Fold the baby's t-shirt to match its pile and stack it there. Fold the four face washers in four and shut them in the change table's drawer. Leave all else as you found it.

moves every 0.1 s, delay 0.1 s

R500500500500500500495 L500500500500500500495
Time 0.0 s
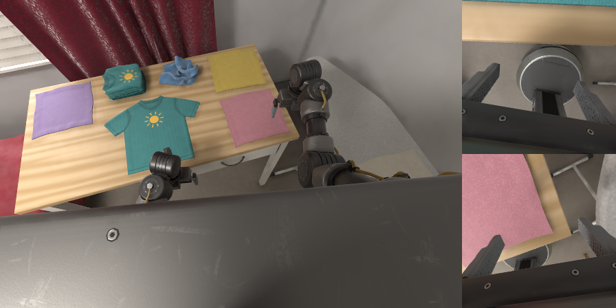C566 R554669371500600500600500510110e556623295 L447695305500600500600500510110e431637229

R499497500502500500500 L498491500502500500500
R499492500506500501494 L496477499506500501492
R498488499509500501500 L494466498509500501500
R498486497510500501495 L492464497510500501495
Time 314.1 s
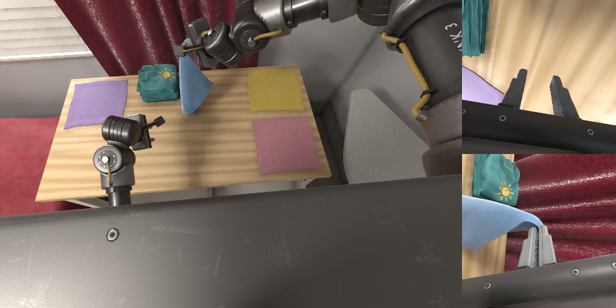C566 R464605392445550567468413539002e558537341 L421662345495588546518546413035e430636246

R515515483498500499500
R515515481498500499500
R517516480498500498500e511504501
R518516479498500498500e512504500
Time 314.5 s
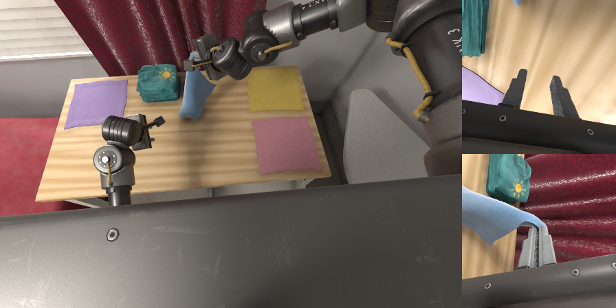C566 R469612385446552566467415541002e563540341 L421662345495588546518546413035e430636246

R519517478498500498500e512504500
R518518478498500499500e513508499
R518520478497501498500e511509500
R518522479497501497500
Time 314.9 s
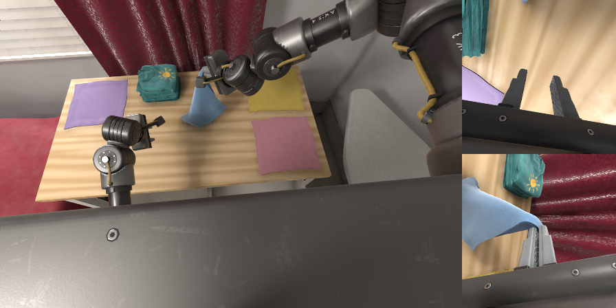C566 R476619376447555564465417543002e568542341 L421662345495588546518546413035e430636246

R517526479496501497500e514521498
R517528480496501497500e515525497
R518529481496501497500e511523496
R518529480496501497500e510521496
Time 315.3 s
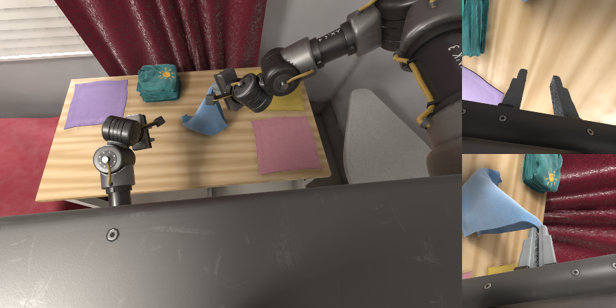C566 R484628368450561562462420547002e573549340 L421662345495588546518546413035e430636246

R517530480496501497500e514527494
R517529480496501497500e514529492
R517528480495502496500e511524493
R517527481495502496500e506517495
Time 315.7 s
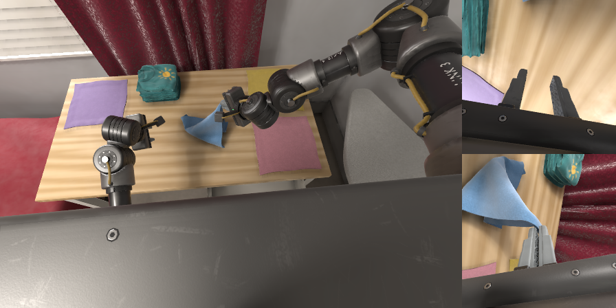C566 R491640360454566559460425552002e578559338 L421662345495588546518546413035e430636246

R516527481495502496500e503515496
R516528481495502496500e502514496
R515528481494502496500e505518494
R515528482494502496500e511525490
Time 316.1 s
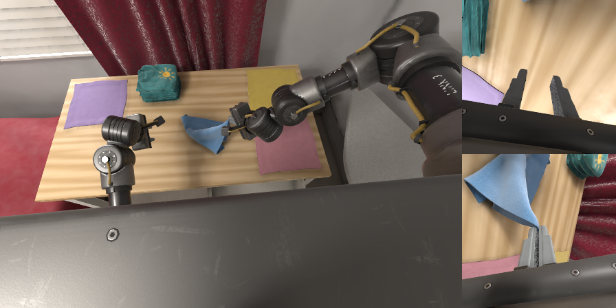C566 R497651352459572556457431558002e580566336 L421662345495588546518546413035e430636246

R515527482495502496500
R516527482495502496500
R515527482495502496500
R514525483495502497500
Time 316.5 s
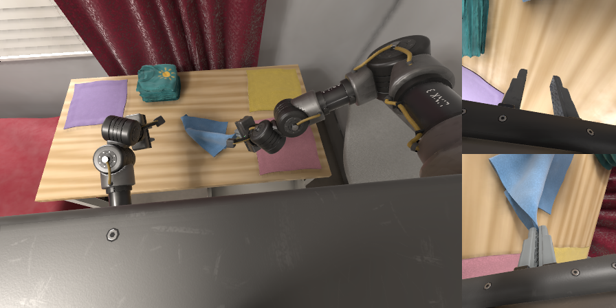C566 R503662345465578551456438565002e583575333 L421661345495588546518546413035e430636246

R509516488496501498500
hold
hold
hold
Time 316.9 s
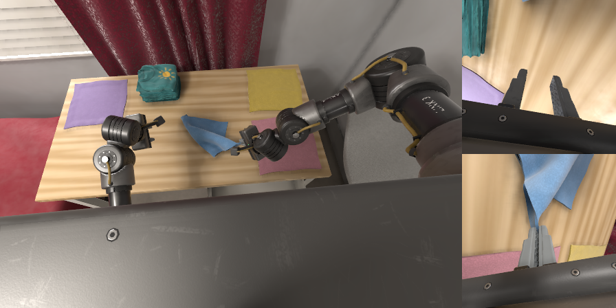C566 R507669340468582548455443568002e585578331 L421662345495588546518546413035e430636246

R499500500
L500500500
L505500503500504502500
L512501506499508503500
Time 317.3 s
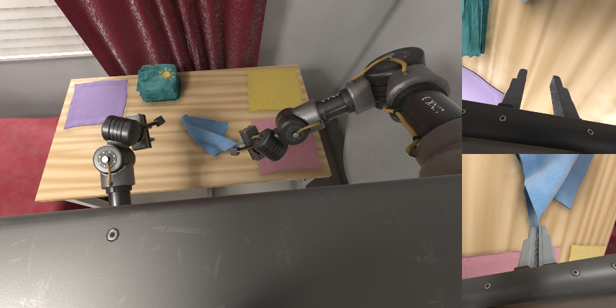C566 R507669340468582548455443568002e585578331 L421662345495588546517546413035e430636246

L516501508499511504500
L517502509499512504500
L516502509499511504500
L517502508500511504500
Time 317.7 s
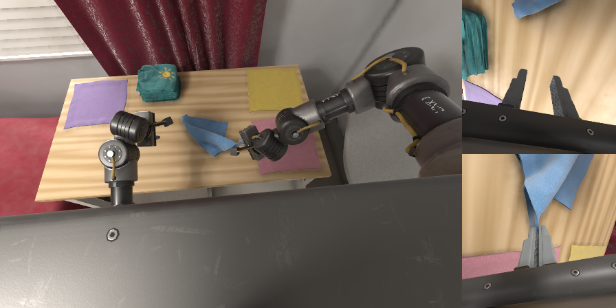C566 R507669340468582548455443568002e585578331 L427662348497589546502546411035e428635249

L517502508500512504500
L516502508499512504500
L517502508499511504500
L517502508499511504500
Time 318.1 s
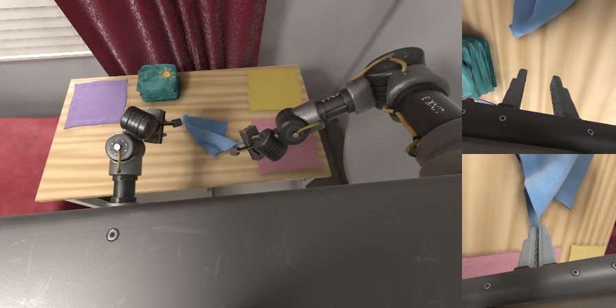C566 R507669340468582548455443568002e585579331 L434663351499589545484545412035e427635253

L517502508499511504500
L517502508499512504500
L516502507500511504500
L517503507500512504500
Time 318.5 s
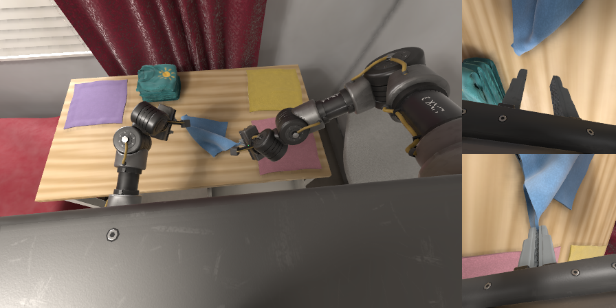C566 R507669340468582548455443568002e585578331 L441664355501590544468542415035e426634258

L516503507499512504500
L517503507499511504497
L517502507499511504500
L516503507499511504500
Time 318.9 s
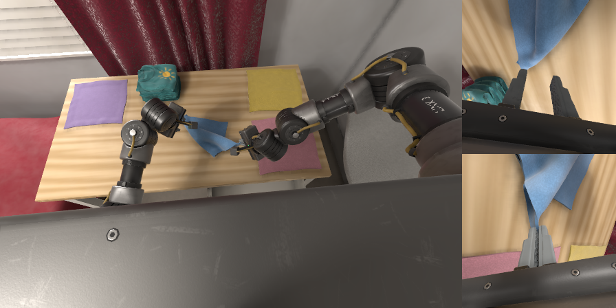C566 R507669340468582548455443568002e585578331 L448665358502590543452539421033e426632262

L516503507499511504500
L517503506499512504500
L517503506500512504500
L518503506500512505500
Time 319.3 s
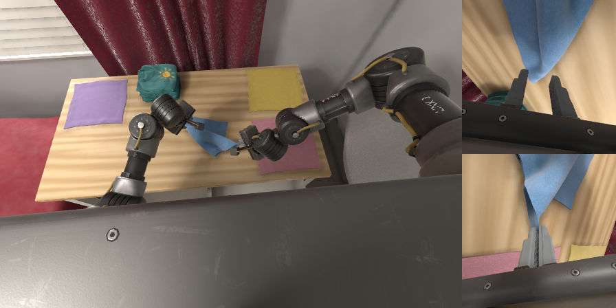C566 R507669340468582548455443568002e585578331 L454667360504591541438535429032e426630268

L517503507500513506500
L518503507500513506500
L518504507500513506500
L519505506500512505500
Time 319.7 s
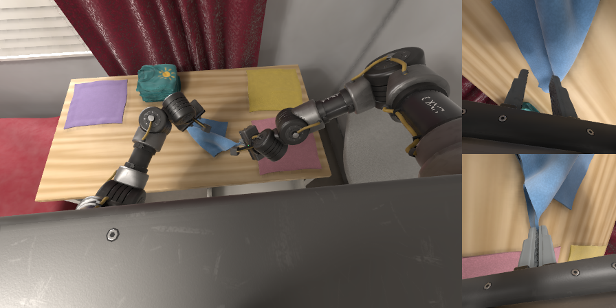C566 R507669340468582548455443568002e585578331 L461668363504591541424529442032e425628274

L519504506500513505500
L520504506501513505500
L518504506501513506500e504492513
L517505506500513506500
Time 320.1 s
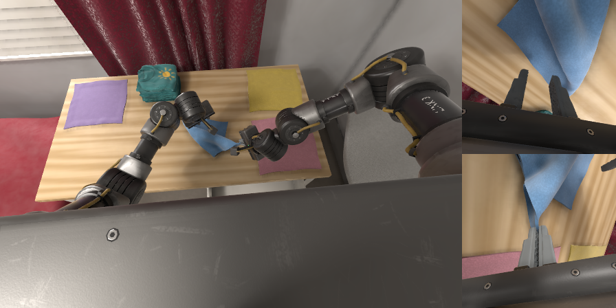C566 R507669340468582548455443568002e585579331 L469670366504591541413523456032e425624280

L517504505500513506500
L517504505500513505500
L516504505500512505500
L514505504500512506500
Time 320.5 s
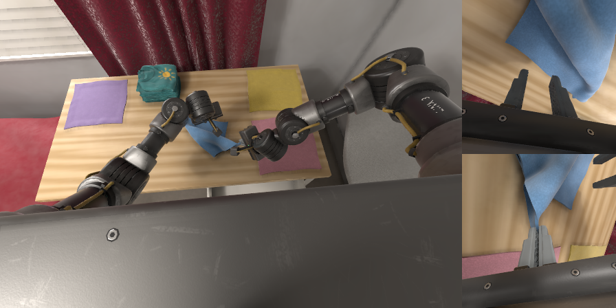C566 R507669340468582548455443568002e584579331 L476672368503592540405515473032e427621286

L513505503501513506500
L513505502500513506500
L515506502500512505500
L517508502500512506500
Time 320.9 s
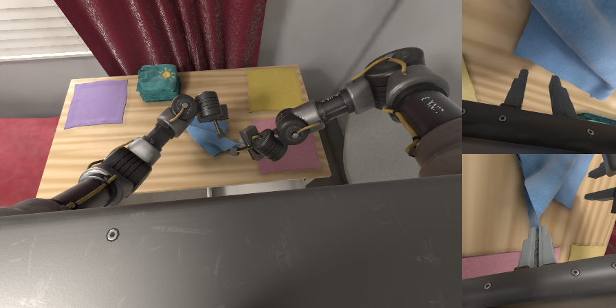C566 R507669340468582548455443568002e585579331 L481674369502592540401507490032e429617291

L516510502499511506500
L515510502499511506500
L512511501499511506500
L510511501500511507500
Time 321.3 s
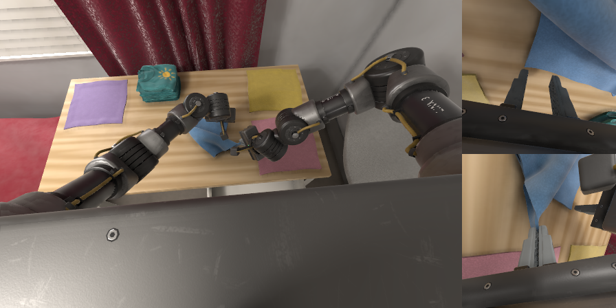C566 R507669340468582548455443568002e584579331 L487679370501592538400498506032e434613296

L506507501500507505500
hold
hold
hold
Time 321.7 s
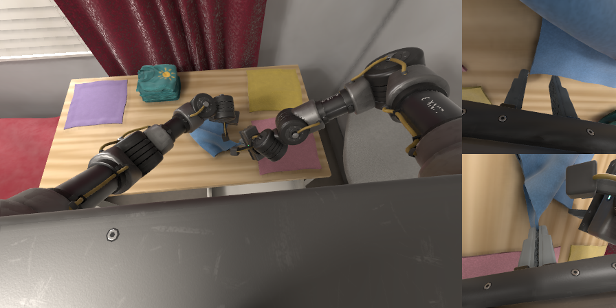C566 R507669340468582548455443568002e584579331 L489681371499592538401493514032e438610299

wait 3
L500500499
hold
L500500499
hold
hold
